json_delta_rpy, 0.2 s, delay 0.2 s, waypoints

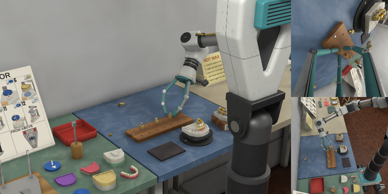R 552 -159 30, -25 65 -72, -22 69 69, 21, tips 0 -10 197, 18 10 200, -17 10 200. Base. Camera -753 878 869, 74 -52 -42, -58 -82 -1

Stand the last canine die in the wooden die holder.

{"arm": {"position": {"x": -0.2, "y": -2.9, "z": -3.6}, "rotation": {"roll": -2.9, "pitch": -0.9, "yaw": -1.2}, "grip": 0.21, "thumb": {"thumb_x": 0.0, "thumb_y": -24.2, "thumb_z": 4.9}, "index": {"index_x": 0.2, "index_y": 0.5, "index_z": -0.3}, "middle": {"middle_x": -0.4, "middle_y": -0.2, "middle_z": -0.2}}, "base": {"forward": 0.0, "left": -0.1, "turn_left": 0.0}}
